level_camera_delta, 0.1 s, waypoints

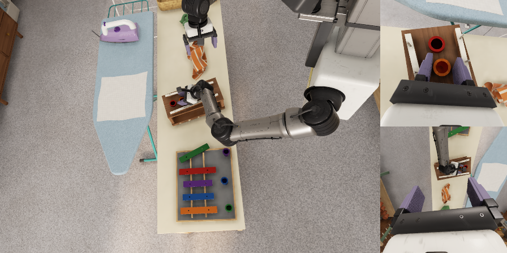R -110 883 685, -3 97 -26, -96 -10 -27, 94. L -281 1341 705, -80 60 5, 6 1 100, 45. Base. Camera 1483, -16 92 37, 99 17 0

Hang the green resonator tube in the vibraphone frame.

R500500500 L502474495501499500500 B500500500
